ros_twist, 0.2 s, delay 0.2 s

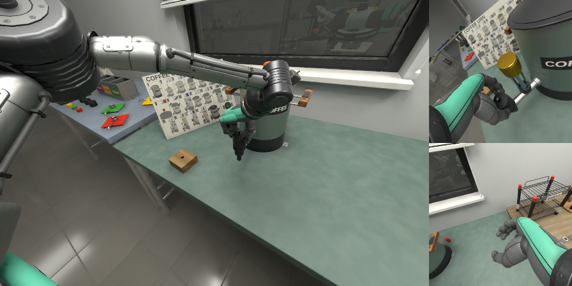R 500 -321 1089, 43 47 -77, 64 -76 -11, 34, tips 15 22 124, 24 71 125, 6 72 125, -10 40 66, -21 39 60. L 588 109 887, 9 -1 -100, -49 -87 -4, 38, tips 16 -20 124, 24 -73 125, 5 -73 125, -10 -42 56, -22 -42 51. Base. Head 20 24. Camera 208 31 1180, 71 31 -63, 33 -94 -9

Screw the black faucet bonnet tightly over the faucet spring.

right_twist: {linear: {x: 0.000, y: -0.002, z: -0.001}, angular: {x: 0.00, y: 0.00, z: 0.00}}
right_gripper: {position: 0.034}
right_thumb: {thumb_x: 0.000, thumb_y: 0.000, thumb_z: 0.000}
right_index: {index_x: 0.000, index_y: 0.000, index_z: 0.000}
right_middle: {middle_x: 0.000, middle_y: 0.000, middle_z: 0.000}
right_ring: {ring_x: 0.000, ring_y: 0.000, ring_z: 0.000}
right_little: {little_x: 0.000, little_y: 0.000, little_z: 0.000}
left_twist: {linear: {x: -0.126, y: 0.063, z: -0.002}, angular: {x: -0.01, y: -0.01, z: 0.01}}
left_gripper: {position: 0.037}
left_thumb: {thumb_x: 0.000, thumb_y: 0.000, thumb_z: 0.000}
left_index: {index_x: -0.001, index_y: 0.005, index_z: 0.000}
left_middle: {middle_x: 0.000, middle_y: 0.000, middle_z: 0.000}
left_ring: {ring_x: 0.000, ring_y: 0.000, ring_z: 0.000}
left_little: {little_x: 0.000, little_y: 0.000, little_z: 0.000}
cmd_vel: {linear: {x: 0.000, y: 0.000}, angular: {z: 0.00}}
head: {pan: 0.00, tilt: 0.00}
